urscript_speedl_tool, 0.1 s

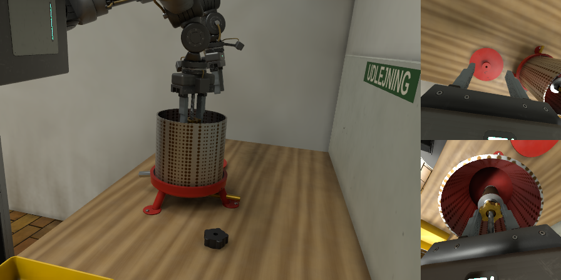R -37 197 854, 0 100 0, 73 0 68, 44. L 39 145 1117, 19 98 -4, -19 -1 -98, 68. Base. Camera 426, 2 28 96, 100 -7 0

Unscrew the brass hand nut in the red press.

speedl(in_tool([0.000, 0.000, 0.000, 0.00, 0.00, 0.00]), a=5) # right
rq_move(176) # right
speedl(in_tool([0.000, 0.000, 0.000, 0.00, 0.00, 0.00]), a=5) # left
rq_move(98) # left
set_base([0.000, 0.000, 0.00])
